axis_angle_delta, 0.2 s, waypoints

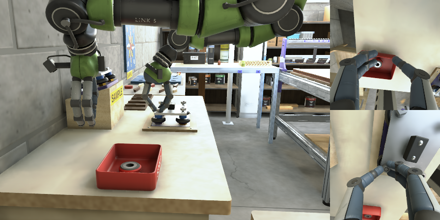R 550 8 68, 0 1 -100, -82 -57 0, 6, tips 0 -12 145, 12 11 146, -12 11 146. L 562 366 125, 0 0 -100, 38 -93 0, 32, tips 0 25 145, 12 -25 146, -12 -25 147. Base. Camera 176 871 291, 36 -90 -24, -93 -37 0

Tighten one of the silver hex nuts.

right position: 0.1 0.0 0.1; rotation: -0.70 -0.69 0.20 0.5; gripper: 0.0; thumb: 0.0 0.9 -0.4; index: 0.0 -0.5 -0.2; middle: 0.0 -0.8 -0.3
left position: 0.0 0.0 0.0; thumb: 0.0 0.0 0.0; index: 0.0 0.0 0.0; middle: 0.0 0.0 0.0
base: 0.0 0.0 0.0
